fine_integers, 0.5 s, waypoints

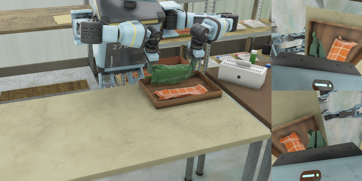R 313 53 94, -17 0 -99, -98 4 17, 4. L 331 293 92, -17 1 -99, 98 -4 -17, 5. Base. Camera 1639 -414 757, -84 25 -49, 28 96 0
31343,5313,9409,20887,-21727,-1854,371,33148,29331,9240,-21696,-20852,1759,508,0,0,0

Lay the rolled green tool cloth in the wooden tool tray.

34268,5488,5709,20898,-21661,-1947,0,34956,29344,5549,-21693,-20811,1827,0,30,23,3
